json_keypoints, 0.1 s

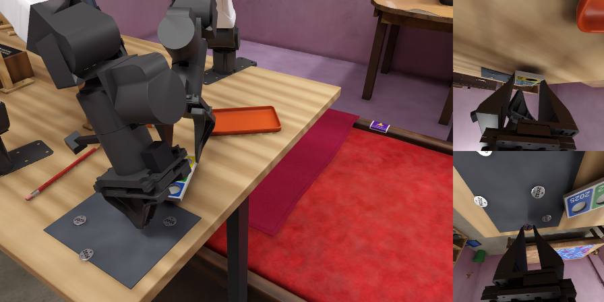R 399 -204 41, 31 10 -95, -29 96 0, 19. L 310 -55 25, 37 -56 -74, 83 56 -1, 49. Camera 754 -385 421, -58 57 -58, 71 70 -2
{"right": {"points": [361.6, -215.9, 154.5, 404.5, -223.0, 41.0, 393.4, -185.7, 41.1]}, "left": {"points": [265.3, 12.6, 113.4, 338.6, -35.7, 24.6, 281.3, -74.1, 25.0]}}

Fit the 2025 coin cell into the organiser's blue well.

{"right": {"points": [356.0, -210.6, 182.7, 401.0, -214.8, 70.0, 389.5, -179.7, 70.2]}, "left": {"points": [258.7, -1.8, 127.5, 333.5, -47.8, 39.5, 281.6, -86.5, 39.5]}}
